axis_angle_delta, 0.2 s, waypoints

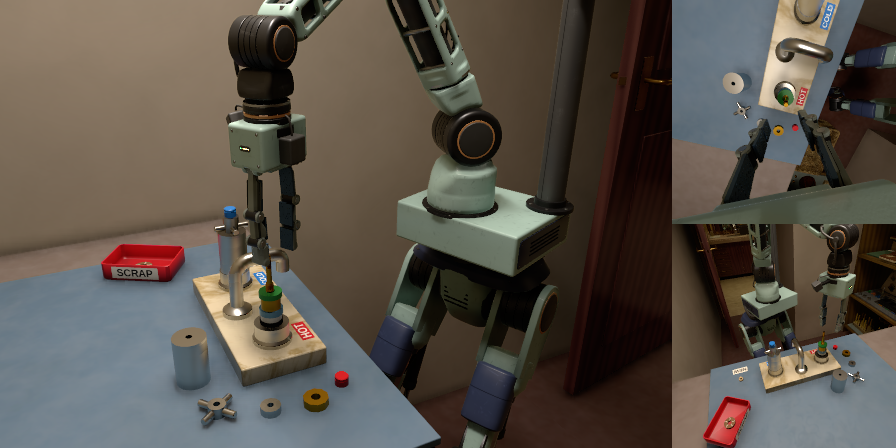R 496 -13 224, -1 0 -100, -98 -18 1, 51. Base. Camera 992 601 581, -66 -65 -39, -70 71 0

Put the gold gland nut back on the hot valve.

position: 1.5 4.2 -2.0; rotation: 0.00 0.00 1.00 9.5
base: 0.0 0.0 0.0
